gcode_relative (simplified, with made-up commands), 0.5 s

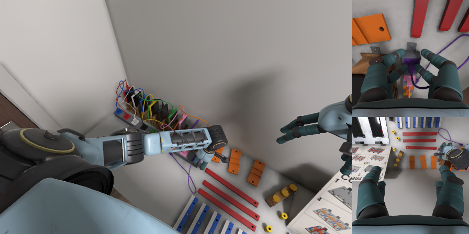R 452 -111 427, 0 0 -100, 0 100 0, 112, tips 19 -66 131, 19 66 131, -19 66 131, -19 -66 131. L 454 139 49, -2 14 -99, -100 -6 1, 30, tips 19 28 131, 19 -18 131, -19 -11 128, -19 16 131. Base. Camera 116 43 773, 52 36 -78, 57 -82 0

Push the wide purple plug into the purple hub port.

T1 G91 G1 X0.4 Y0.1 Z-0.2
T2 G91 G1 X1.2 Y-1.0 Z6.6 A-1.8 B-0.3 C-0.2 S29.6
